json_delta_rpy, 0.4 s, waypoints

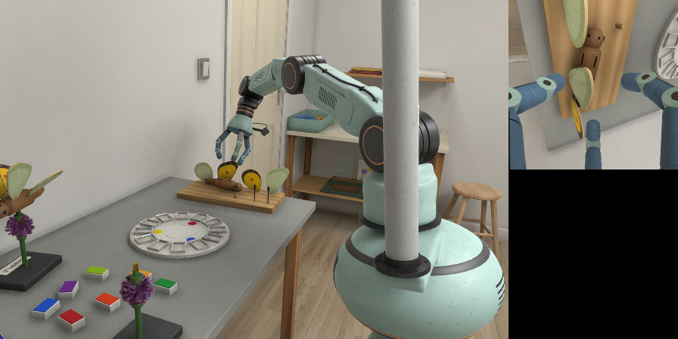R 563 -276 926, 2 44 -90, 30 85 43, 67, tips 0 -42 146, 36 21 146, -36 21 147. Base. Camera -196 882 1299, 48 -83 -29, -86 -51 4

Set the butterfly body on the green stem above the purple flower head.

{"arm": {"position": {"x": -1.1, "y": 11.6, "z": -27.1}, "rotation": {"roll": 1.5, "pitch": -7.1, "yaw": 12.9}, "grip": 0.48, "thumb": {"thumb_x": 0.0, "thumb_y": -0.2, "thumb_z": 0.0}, "index": {"index_x": 0.3, "index_y": 0.1, "index_z": 0.0}, "middle": {"middle_x": -0.3, "middle_y": 0.1, "middle_z": 0.0}}}
